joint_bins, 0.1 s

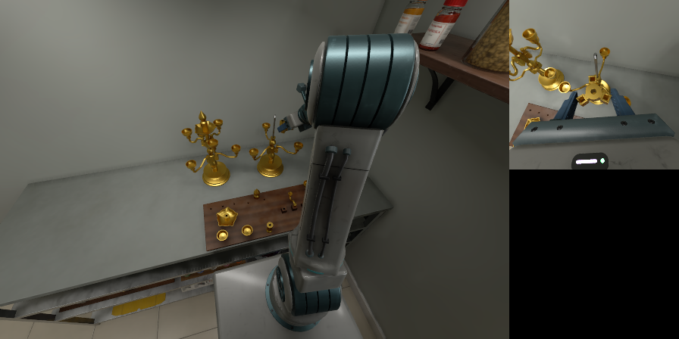R joints 7 13 -23 114 60 39 91, 576 -147 340, 62 20 -76, 30 -95 0, 61. Torso joints 605. Base. Camera 0 131 784, 65 -16 -75, -24 -97 0

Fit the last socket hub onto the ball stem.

122 133 129 117 121 128 142 119 128 128 128 128
